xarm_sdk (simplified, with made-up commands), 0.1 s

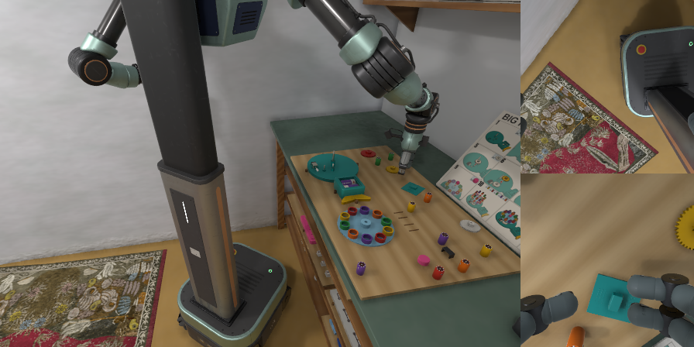R 312 -563 80, 0 1 -100, 100 0 0, 35, tips 0 -30 130, 12 22 131, -12 22 131. L 159 281 111, 0 0 -100, -17 -99 0, 126, tips 0 75 145, 12 -74 147, -12 -74 147. Base. Camera -622 -605 608, 70 47 -54, 53 -84 -4
right.set_servo_cartesian([311.6, -562.6, 80.5, -179.8, -0.4, 89.8])
right.set_gripper_position(233)
right.move_thumb(0.0, -29.7, 130.0)
right.move_index(11.5, 22.0, 130.8)
right.move_middle(-11.5, 22.0, 130.8)
left.set_servo_cartesian([159.0, 281.0, 110.6, -179.9, -0.2, -9.6])
left.set_gripper_position(850)
left.move_thumb(0.0, 75.1, 145.4)
left.move_index(11.5, -74.1, 146.5)
left.move_middle(-11.5, -74.1, 146.5)
base.move(0.0, 0.0, 0.0)

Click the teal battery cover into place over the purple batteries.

right.set_servo_cartesian([317.1, -596.6, 70.9, -180.2, 0.0, 75.6])
right.set_gripper_position(182)
right.move_thumb(0.0, -24.3, 129.6)
right.move_index(11.5, 19.8, 130.8)
right.move_middle(-11.5, 19.7, 130.8)
left.set_servo_cartesian([159.1, 280.9, 110.6, -179.9, -0.2, -9.6])
base.move(-0.3, 0.0, 0.0)
